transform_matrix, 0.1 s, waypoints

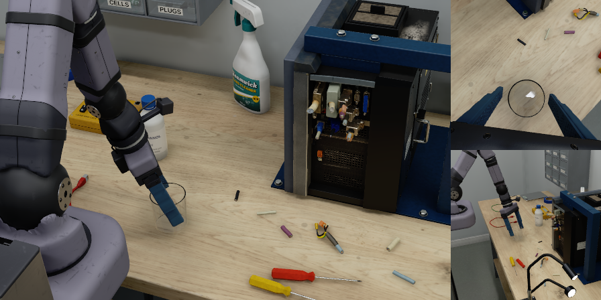R 400 -16 913, 20 -23 -95, -76 -65 0, 99. Camera -558 -570 1863, 73 32 -60, 37 -93 -5
matrix: 0.613 -0.764 0.202 0.400 -0.727 -0.646 -0.234 -0.016 0.309 -0.003 -0.951 0.913; gripper: 0.099

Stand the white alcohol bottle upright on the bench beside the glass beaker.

matrix: 0.614 -0.764 0.199 0.413 -0.727 -0.646 -0.233 0.016 0.306 -0.001 -0.952 0.971; gripper: 0.092
